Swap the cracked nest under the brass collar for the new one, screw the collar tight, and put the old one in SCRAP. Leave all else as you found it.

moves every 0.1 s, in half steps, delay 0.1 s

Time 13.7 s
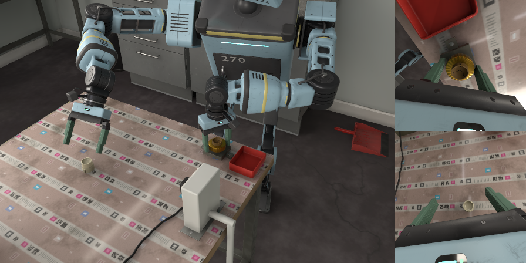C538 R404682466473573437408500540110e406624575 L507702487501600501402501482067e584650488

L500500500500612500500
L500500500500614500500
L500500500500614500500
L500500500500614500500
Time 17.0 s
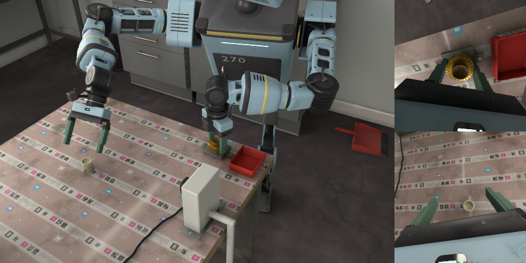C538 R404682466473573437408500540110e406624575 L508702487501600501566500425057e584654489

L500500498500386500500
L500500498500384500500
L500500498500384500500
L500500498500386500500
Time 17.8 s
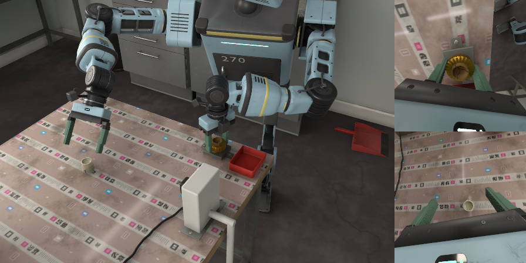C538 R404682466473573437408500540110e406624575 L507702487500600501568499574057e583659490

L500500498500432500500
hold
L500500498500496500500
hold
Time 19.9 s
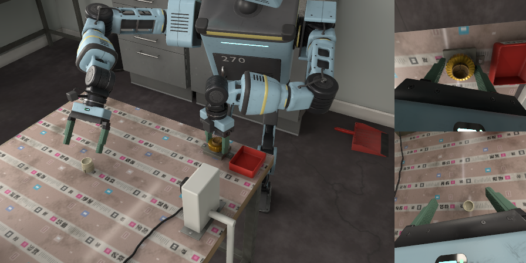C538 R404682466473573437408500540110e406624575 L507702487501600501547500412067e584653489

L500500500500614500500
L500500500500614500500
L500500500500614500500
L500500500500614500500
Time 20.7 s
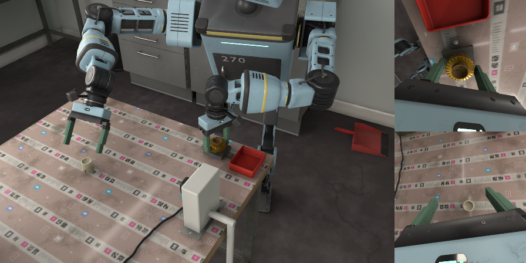C538 R404682466473573437408500540110e406624575 L507702487501600501407501463067e584650488

L500500500500612500500
L500500500500614500500
L500500500500614500500
L500500500500614500500
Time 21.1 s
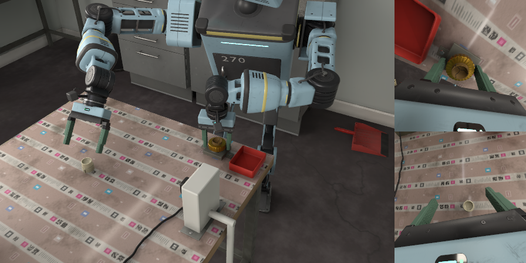C538 R404682466473573437408500540110e406624575 L507702487501600501410500544067e584649488

L500500500500614500500
L500500500500606500500
L500500500500568500500
hold
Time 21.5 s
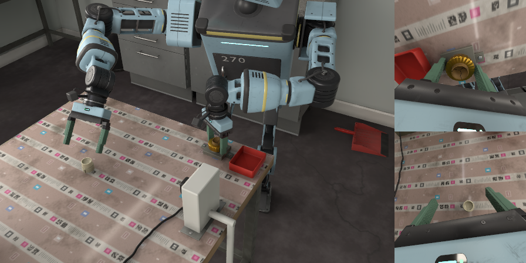C538 R404682466473573437408500540110e406624575 L507702487500600501460500592067e584648488

hold
hold
L500500500500500500478
hold
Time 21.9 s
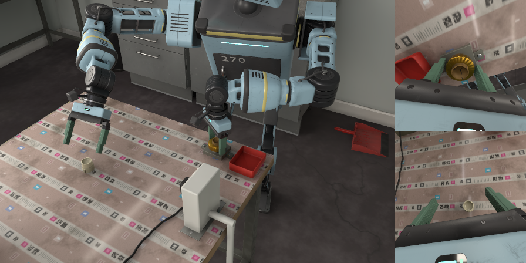C538 R404682466473573437408500540110e406624575 L507702487501600501461500592059e584648488

hold
hold
L500500500500476500500
L500500500500436500500
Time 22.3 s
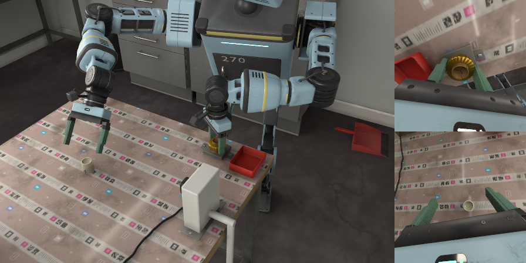C538 R404682466473573437408500540110e406624575 L507702487501600500455500590057e584648488

L500500500500406500500
L500500500500396500500
L500500500500394500500
L500500500500394500500
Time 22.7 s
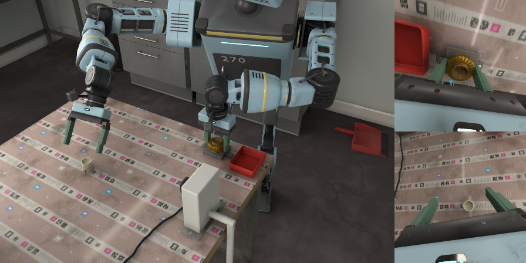C538 R404682466473573437408500540110e406624575 L507702487501600501407500537057e584649488

L500500500500394500500
L500500500500394500500
L500500500500394500500
L500500500500394500500e500498500
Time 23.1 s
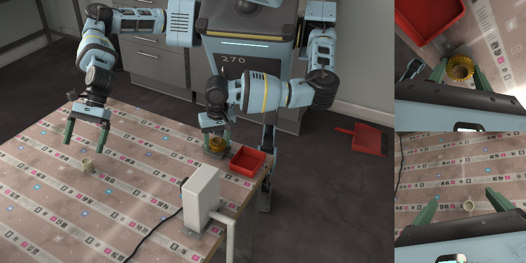C538 R404682466473573437408500540110e406624575 L507702487501600501408501461057e584650488

L500500500500394500500
L500500500500394500500
L500500500500394500500
L500500500500394500500
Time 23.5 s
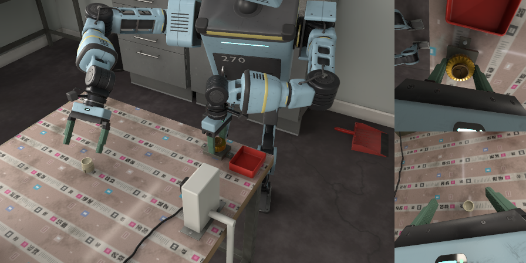C538 R404682466473573437408500540110e406624575 L508702487500600501461501408057e584651488

L498500500500394500500
L498500500500396500500
L500500500500394500500
L500500500500394500500
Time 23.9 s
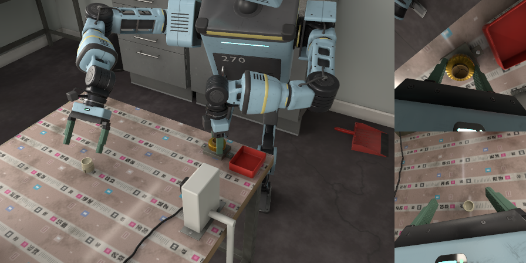C538 R404682466473573437408500540110e406624575 L508702487500600501538501407057e584653488

L500500498500396500500
L500500498500394500500
L500500498500394500500
L500500498500394500500
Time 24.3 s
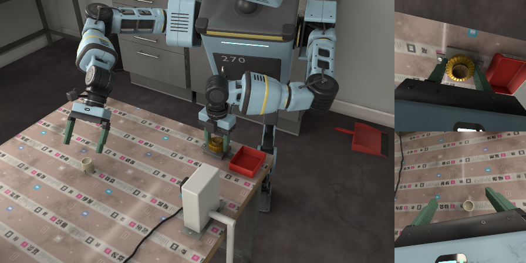C538 R404682466473573437408500540110e406624575 L507702487500600501592500460057e584655489

L500500498500394500500
L500500498500394500500
L500500498500394500500
L500500498500394500500
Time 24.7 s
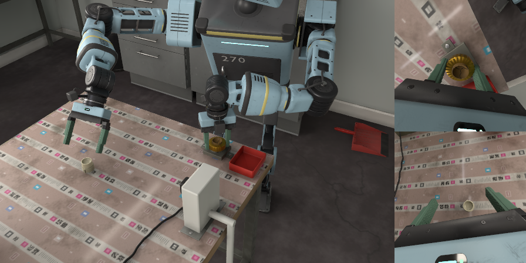C538 R404682466473573437408500540110e406624575 L507702487500600501593499536057e584657489

L500500498500394500500
L500500498500396500500
L500500498500418500500e498504500
L500500498500458500500
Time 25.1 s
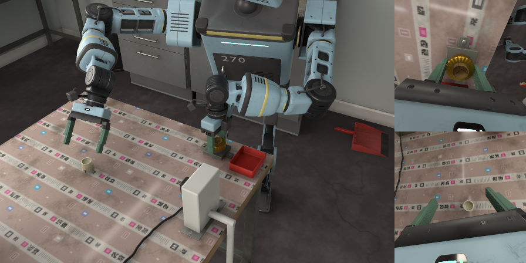C538 R404682466473573437408500540110e406624575 L507702487500600501547499588057e583660490

hold
hold
hold
L500500498500500500510
hold
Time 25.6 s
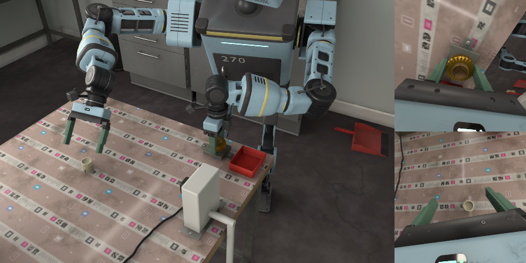C538 R404682466473573437408500540110e406624575 L507702487500600501542499591057e583659490

hold
hold
L500500502500526500500
L500500502500568500500
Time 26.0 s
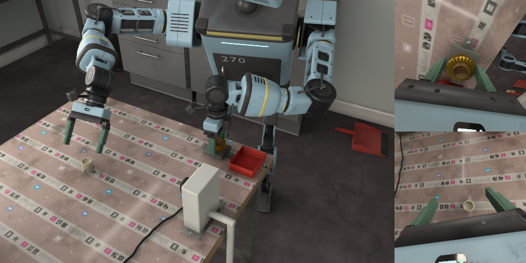C538 R404682466473573437408500540110e406624575 L507702486500600501544499590067e583659490

L500500500500600500500
L500500500500610500500
L500500500500608500500
L500500500500610500500
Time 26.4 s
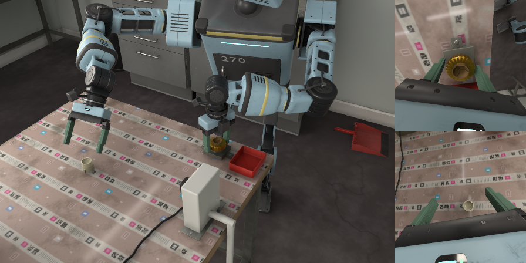C538 R404682466473573437408500540110e406624575 L507702487500600501592499540067e584656489

L500500500500612500500
L500500500500612500500
L500498500500610500500
L500500500500610500500
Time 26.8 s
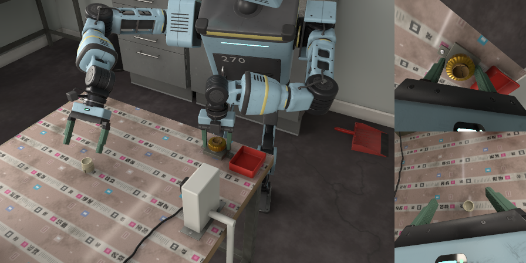C538 R404682466473573437408500540110e406624575 L507702487500600501592500460067e584654489

L500500500500610500500
L500500500500610500500
L500500500500610500500
L500500500500610500500
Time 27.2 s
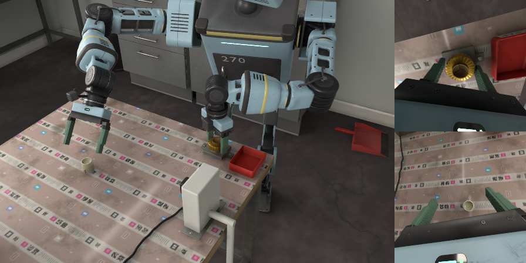C538 R404682466473573437408500540110e406624575 L507702487501600501534500406067e584652488

L500500500500586500500
L500500500500544500500
hold
hold
